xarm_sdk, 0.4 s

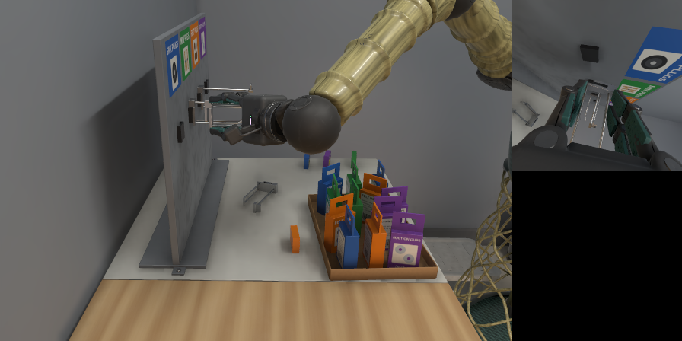R 986 -245 281, 5 -99 -15, -12 -16 98, 45. Camera 1418 489 522, -52 -76 -38, -83 56 -1
arm.set_servo_cartesian([986.2, -244.6, 280.6, 99.0, -7.5, 2.0])
arm.set_gripper_position(339)

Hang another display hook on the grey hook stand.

arm.set_servo_cartesian([998.7, -248.1, 284.1, 99.5, -7.4, 2.4])
arm.set_gripper_position(258)
